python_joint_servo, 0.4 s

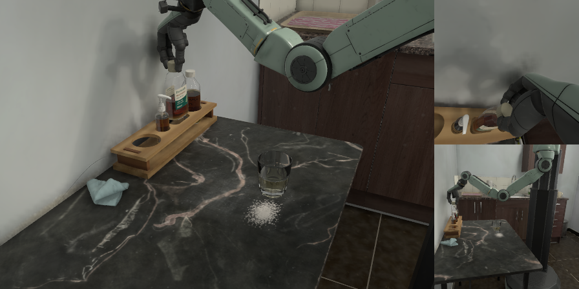R joints 66 46 76 -10 -87 14, 369 -692 231, 0 0 -100, 13 -99 0, 26, tips 20 31 148, 31 76 150, 8 77 150, -13 52 68. Torso joints 614. Base. Camera 744 317 548, -40 -79 -47, -89 45 0
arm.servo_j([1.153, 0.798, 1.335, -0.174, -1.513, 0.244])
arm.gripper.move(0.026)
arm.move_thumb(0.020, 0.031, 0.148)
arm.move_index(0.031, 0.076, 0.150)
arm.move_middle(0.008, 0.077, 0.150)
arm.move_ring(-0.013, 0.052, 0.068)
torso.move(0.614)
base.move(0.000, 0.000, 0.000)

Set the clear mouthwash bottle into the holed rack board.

arm.servo_j([1.155, 0.781, 1.315, -0.166, -1.475, 0.238])
arm.gripper.move(0.011)
arm.move_thumb(0.022, 0.055, 0.141)
arm.move_index(0.029, 0.065, 0.146)
arm.move_middle(0.008, 0.064, 0.145)
